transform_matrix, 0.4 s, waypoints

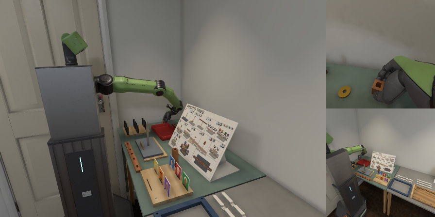R 297 -617 22, 7 44 -90, 99 -15 0, 21, tips 15 28 124, 24 63 125, 7 63 125, -10 37 58. Base. Camera -1069 -187 558, 92 -28 -28, -30 -95 -3
matrix: 0.133 0.989 0.067 0.297 0.888 -0.149 0.435 -0.617 0.441 0.002 -0.898 0.022; gripper: 0.021; thumb: 0.015 0.028 0.124; index: 0.024 0.063 0.125; middle: 0.007 0.063 0.125; ring: -0.010 0.037 0.058
base: 0.000 0.000 0.000

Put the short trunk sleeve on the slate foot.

matrix: 0.113 0.992 0.064 0.296 0.848 -0.130 0.514 -0.617 0.518 -0.004 -0.856 0.150; gripper: 0.006; thumb: 0.017 0.048 0.118; index: 0.023 0.053 0.122; middle: 0.006 0.053 0.121
